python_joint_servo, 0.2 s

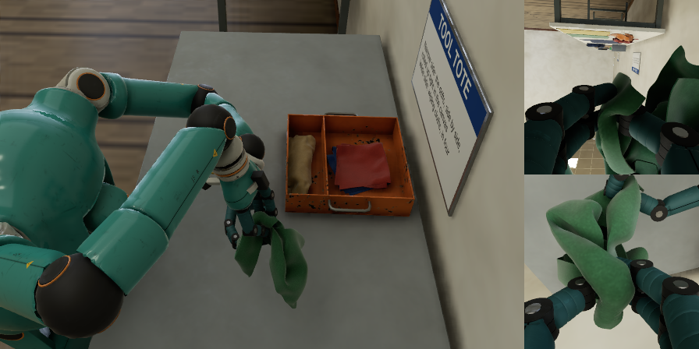R joints 138 65 -89 109 105 -84 -4, 483 -115 309, 33 0 -94, 22 97 8, 1, tips 0 -12 147, 12 6 148, -12 7 148. L joints 66 46 -44 111 -71 33 49, 447 -85 208, 3 -99 -17, 100 3 0, 0, tips 0 4 145, 12 -4 147, -12 -4 147. Torso joints 439. Base. Camera 500 -693 1022, -2 70 -71, 100 3 0
right.servo_j([2.415, 1.137, -1.548, 1.899, 1.831, -1.460, -0.076])
right.gripper.move(0.001)
right.move_thumb(0.000, -0.012, 0.147)
right.move_index(0.012, 0.006, 0.148)
right.move_middle(-0.012, 0.007, 0.148)
left.servo_j([1.149, 0.809, -0.760, 1.942, -1.237, 0.574, 0.863])
left.gripper.move(0.000)
left.move_thumb(0.000, 0.004, 0.145)
left.move_index(0.012, -0.004, 0.147)
left.move_middle(-0.012, -0.004, 0.147)
torso.move(0.439)
base.move(0.000, 0.000, 0.000)

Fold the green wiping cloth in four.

right.servo_j([2.416, 1.137, -1.547, 1.897, 1.833, -1.462, -0.077])
right.gripper.move(0.000)
right.move_thumb(0.000, 0.017, 0.129)
right.move_index(0.012, -0.015, 0.135)
right.move_middle(-0.012, -0.016, 0.134)
left.servo_j([1.151, 0.810, -0.760, 1.943, -1.236, 0.574, 0.865])
left.gripper.move(0.001)
left.move_thumb(0.000, -0.028, 0.123)
left.move_index(0.012, 0.021, 0.132)
left.move_middle(-0.012, 0.022, 0.132)
